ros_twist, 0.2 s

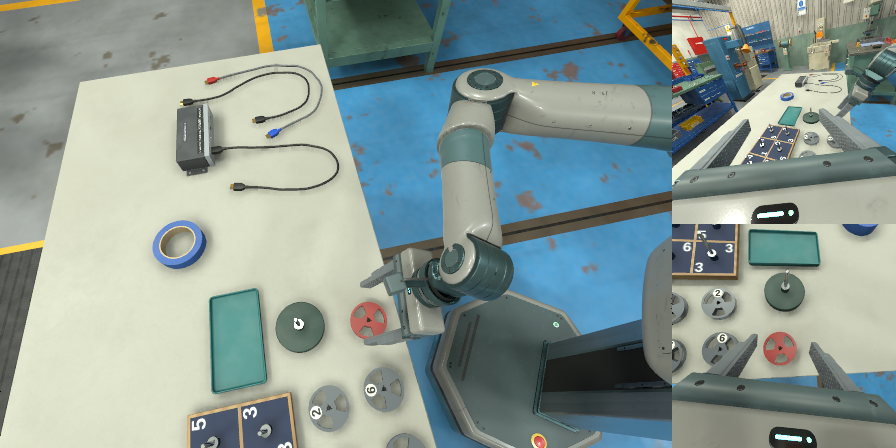R 547 185 66, 42 20 -88, 43 -90 0, 97. L 410 551 303, 84 -47 -28, -50 -87 -3, 128. Camera 530 339 710, 21 -41 -89, -91 -41 -3

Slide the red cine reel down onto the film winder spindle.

right_twist: {linear: {x: -0.005, y: 0.010, z: -0.083}, angular: {x: 0.00, y: 0.00, z: 0.00}}
right_gripper: {position: 0.097}
left_twist: {linear: {x: 0.000, y: 0.000, z: 0.000}, angular: {x: 0.00, y: 0.00, z: 0.00}}
left_gripper: {position: 0.128}
